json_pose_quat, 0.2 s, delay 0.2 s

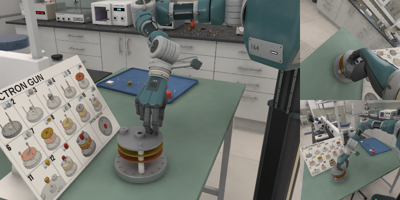R 474 2 119, 0 2 -100, 76 65 1, 33, tips 15 23 125, 24 71 125, 6 71 125, -10 41 63, -22 40 57. Base. Camera 805 635 523, -40 -82 -41, -90 44 -1
{"arm": {"position": [0.474, 0.002, 0.119], "rotation": [0.005, -0.417, -0.909, -0.010], "gripper": 0.033, "thumb": [0.015, 0.023, 0.125], "index": [0.024, 0.071, 0.125], "middle": [0.006, 0.071, 0.125], "ring": [-0.010, 0.041, 0.063], "little": [-0.022, 0.040, 0.057]}, "base": [0.000, 0.000, 0.000]}

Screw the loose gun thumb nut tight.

{"arm": {"position": [0.474, 0.003, 0.120], "rotation": [0.006, -0.401, -0.916, -0.005], "gripper": 0.032, "index": [0.024, 0.070, 0.125], "middle": [0.006, 0.070, 0.125], "ring": [-0.010, 0.040, 0.066], "little": [-0.022, 0.040, 0.059]}}
